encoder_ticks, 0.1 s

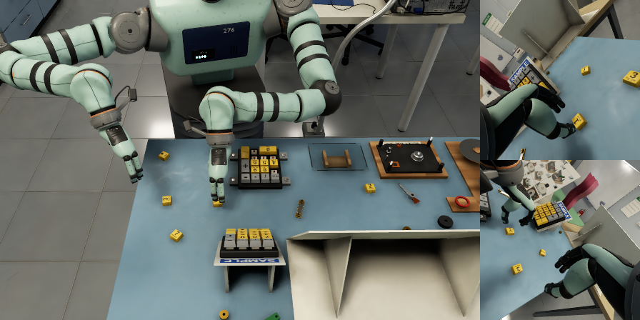R joints 49 90 -24 129 94 -76 62, 494 -270 929, 3 2 -100, 95 30 4, 32, tips 13 17 105, 18 62 105, 3 62 106. L joints 84 19 -59 95 71 -114 109, 535 -88 852, 3 0 -100, -98 18 -3, 32, tips 13 -17 105, 18 -62 105, 3 -62 105. Torso joints 150. Base. Camera 1119 -174 1575, -67 16 -72, 24 97 0
2610,3067,1780,3511,3121,1184,2752,32,13,17,105,18,62,105,3,62,106,3007,2259,1375,3131,2855,755,3287,32,13,-17,105,18,-62,105,3,-62,105,150,0,0,2048

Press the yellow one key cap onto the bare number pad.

2610,3067,1780,3511,3121,1185,2752,32,13,17,105,17,62,105,3,61,105,2996,2251,1366,3121,2823,780,3278,32,13,-17,105,18,-62,105,3,-62,105,150,0,0,2048
